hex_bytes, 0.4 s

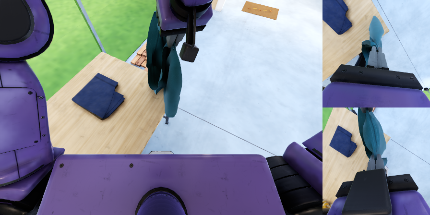R 31 218 311, -11 88 47, 97 1 22, 6. L 1 201 441, -3 99 12, 97 0 23, 4. Base. Head 0 64. Camera 733, 0 90 43, 100 0 0

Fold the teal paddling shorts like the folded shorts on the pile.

800800800800800800F34800800800800800800F1620B7FF804800800
